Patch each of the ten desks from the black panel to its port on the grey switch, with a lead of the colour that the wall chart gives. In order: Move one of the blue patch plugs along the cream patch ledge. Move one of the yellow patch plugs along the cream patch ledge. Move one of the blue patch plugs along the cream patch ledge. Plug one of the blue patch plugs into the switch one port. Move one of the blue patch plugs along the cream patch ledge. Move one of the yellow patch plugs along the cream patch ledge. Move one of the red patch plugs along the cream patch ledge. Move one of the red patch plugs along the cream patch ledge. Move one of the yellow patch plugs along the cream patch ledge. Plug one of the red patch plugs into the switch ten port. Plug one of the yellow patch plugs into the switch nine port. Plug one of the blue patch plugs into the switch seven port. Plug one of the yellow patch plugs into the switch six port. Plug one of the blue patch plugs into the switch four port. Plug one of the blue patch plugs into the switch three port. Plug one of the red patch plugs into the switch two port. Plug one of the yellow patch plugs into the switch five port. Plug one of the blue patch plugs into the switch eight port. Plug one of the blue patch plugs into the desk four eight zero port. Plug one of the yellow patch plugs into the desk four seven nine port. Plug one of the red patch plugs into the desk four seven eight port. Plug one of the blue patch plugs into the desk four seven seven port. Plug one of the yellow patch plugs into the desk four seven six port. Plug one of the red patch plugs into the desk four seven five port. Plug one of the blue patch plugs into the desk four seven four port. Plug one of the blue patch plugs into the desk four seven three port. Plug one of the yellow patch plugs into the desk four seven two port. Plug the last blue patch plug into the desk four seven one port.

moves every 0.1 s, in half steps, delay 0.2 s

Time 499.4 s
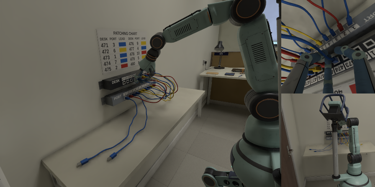C519 R497549456459585533413453514013t500491647i524514646m494503646e599474402

Rm492522505
hold
Rm493521505
R491500504
R502496504m494521505
R514490502500500500500
R519464498m495517504
R515442489500496500500m495509502
R502444460500486500500m498499499
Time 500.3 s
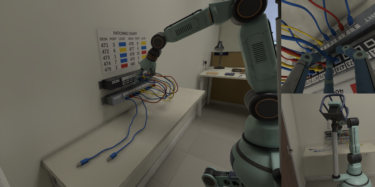C519 R498549456459585533413453514017t500492647i526515647m494509648e601473401

R487474429499474498500m502488497
R475494410498468496500m503488497
R470502404498464496500
R463510405498462496500m502496499
R460518411498464496500
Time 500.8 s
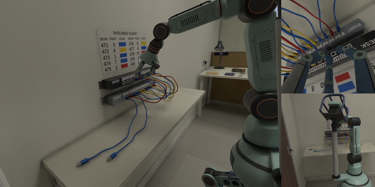C519 R497539442456586526411454500017t500492647i526515647m491508648e606472398

R454528418499464498500
R449534422499464498500
R445540422498462496500
R442542425498464496500
R440544426499464498500
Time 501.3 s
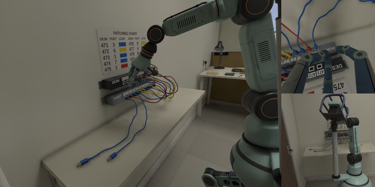C519 R486545418452587510415457470015t500492647i526515647m492505647e600473399

R442544425499464498500
R442544425499464498500
R439544424499464498500
R440544426502464499500
R441544423502464499500
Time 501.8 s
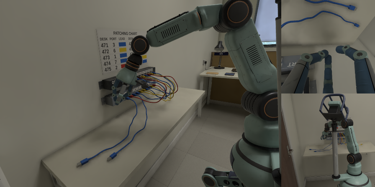C519 R470557396455589494429460443015t500492647i526515647m492505647e583479398

R442544425500466500500
R439544424499466498500
R439544424501464497500
R442544425502466499500
R447548432500468500500
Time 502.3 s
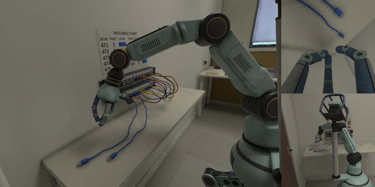C519 R454569375461590481451462422015t500492647i526515647m492505647e563492393

R457548445500474500500
R474544468501486502500
R492538488
R500522500
hold
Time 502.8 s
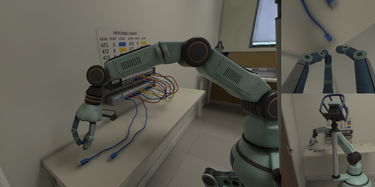C519 R442581358468591473472464411015t500492647i526515647m492505647e547509386

hold
hold
R500510500
R499522498498500501500
R499534498
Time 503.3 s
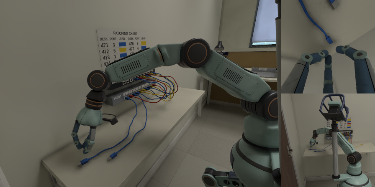C519 R442584358468591473472464411015t500492647i526515647m492505647e547510387

R499542498498498501500
R499540498
R499532498
R499522498
R500514500
